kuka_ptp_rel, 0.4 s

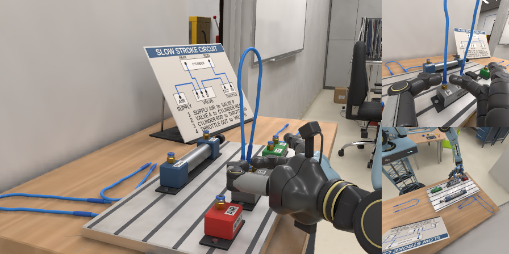R joints -61 78 0 77 110 -98 66, 594 426 92, 64 -77 -2, -77 -64 0, 13, tips 0 -19 158, 30 104 172, 0 17 161, -30 103 172. Torso joints 648. Base. Camera 604 1073 319, 13 -96 -24, -99 -14 0

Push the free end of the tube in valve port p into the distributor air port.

PTP_REL {A1 -2.46, A2 -7.92, A3 1.71, A4 14.91, A5 -5.16, A6 7.27, A7 6.80}
GRIP(16.2)
SET_index({index_x 0.0, index_y 11.7, index_z -9.4})
SET_ring({ring_x 0.0, ring_y 10.3, ring_z -7.3})
